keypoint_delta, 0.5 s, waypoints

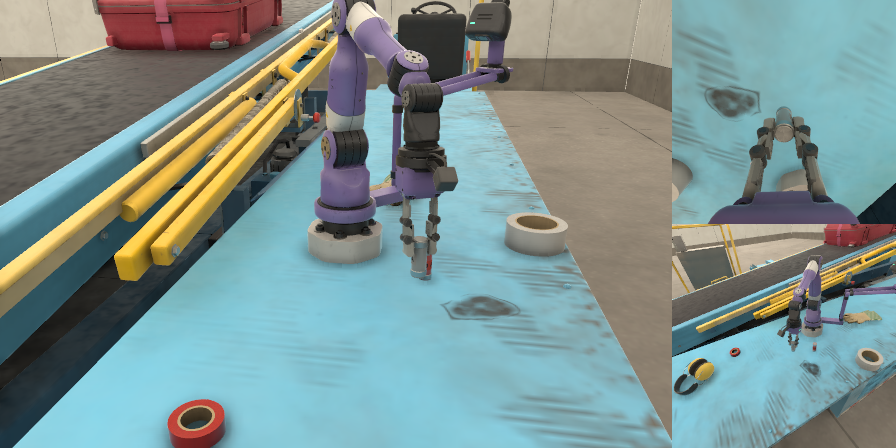R 118 313 715, 1 99 -10, -97 -1 -24, 21. Camera 1186, 0 36 93, 100 1 0

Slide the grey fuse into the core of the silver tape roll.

R641497612491501501510501504
